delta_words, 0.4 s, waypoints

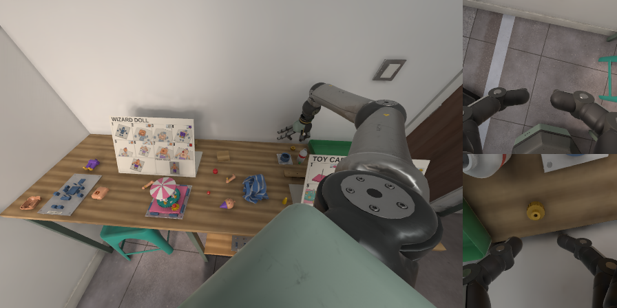R 378 587 691, 5 98 20, -97 0 23, 38, tips 0 -29 145, 23 100 132, 0 27 146, -23 101 131. L -608 604 -273, -45 89 -2, -5 -1 100, 20, tips 0 20 129, 23 -103 129, 0 -18 130, -23 -103 129. Base. Head -38 46. Camera 676, 0 72 69, 100 0 0

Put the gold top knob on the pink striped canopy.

R right 4 down 71 away 1 tipnear 1 open 1t500500500i500504496m500500500r500503497 L right 0 tipaway 0 open 1t500501500i500500501m500500500r500500500 B500500500 E501500
